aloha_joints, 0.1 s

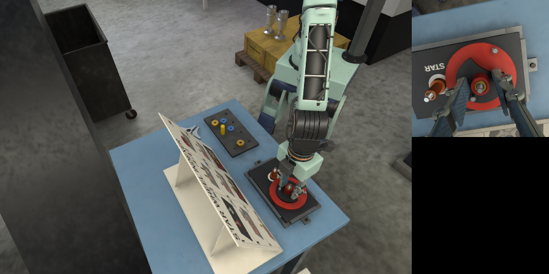R joints -8 40 14 96 -11 48 -132, 519 168 943, -4 1 -100, 36 93 -1, 37. Torso joints 412. Base. Camera 961 246 1655, -49 -43 -76, -59 80 -7
[-0.145, 0.695, 0.241, 1.670, -0.185, 0.833, -2.307, 0.27, 0.412, 0.000, 0.000, 0.000]

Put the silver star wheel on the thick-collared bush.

[-0.142, 0.680, 0.246, 1.670, -0.182, 0.849, -2.309, 0.27, 0.412, 0.000, 0.000, 0.000]
